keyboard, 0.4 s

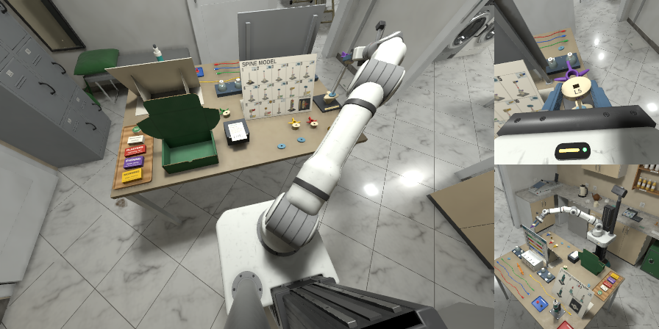R 515 433 870, -7 59 80, 100 1 8, 49. Base. Head -13 59. Camera 717, 0 86 51, 100 0 0

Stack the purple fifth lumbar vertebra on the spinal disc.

> f28 x10
